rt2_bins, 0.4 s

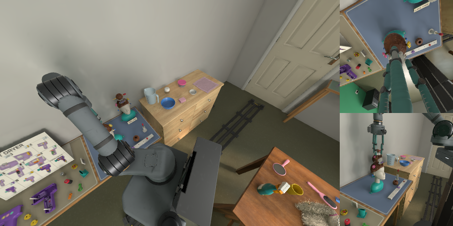R 608 -98 334, 0 0 -100, -14 -99 0, 51. Base. Camera -29 99 979, 24 -56 -79, -92 -39 0

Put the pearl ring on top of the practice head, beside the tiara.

0 129 127 128 127 127 126 232 128 128 128
